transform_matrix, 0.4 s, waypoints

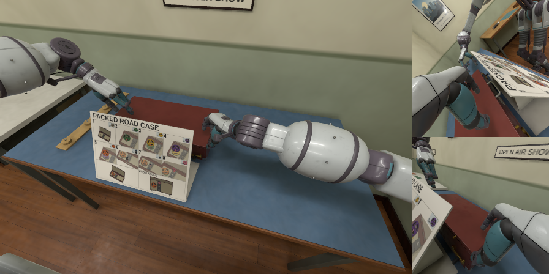R 630 130 160, 4 42 -91, 87 44 24, 42, tips 22 17 153, 22 104 154, 9 54 93. L 633 506 225, 15 -13 -98, 13 98 -11, 41, tips 21 -17 153, 21 -103 155, 8 -54 93. Base. Head 15 48. Camera 184 20 659, 65 17 -74, 25 -97 0
right matrix: -0.500 0.865 0.042 0.630 0.796 0.440 0.416 0.130 0.342 0.242 -0.908 0.160; gripper: 0.042; thumb: 0.022 0.017 0.153; index: 0.022 0.104 0.154; middle: 0.009 0.054 0.093
left matrix: -0.980 0.133 0.150 0.633 0.114 0.985 -0.131 0.506 -0.165 -0.112 -0.980 0.225; gripper: 0.041; thumb: 0.021 -0.017 0.153; index: 0.021 -0.103 0.155; middle: 0.008 -0.054 0.093
base: 0.000 0.000 0.000
head: 0.253 0.830

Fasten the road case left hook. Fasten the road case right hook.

right matrix: -0.729 0.679 0.085 0.612 0.653 0.652 0.385 0.127 0.207 0.336 -0.919 0.136; gripper: 0.021; thumb: 0.021 0.030 0.153; index: 0.022 0.086 0.154
left matrix: -0.970 0.178 0.166 0.625 0.150 0.974 -0.168 0.591 -0.192 -0.138 -0.972 0.173; gripper: 0.020; thumb: 0.021 -0.031 0.153; index: 0.022 -0.085 0.155
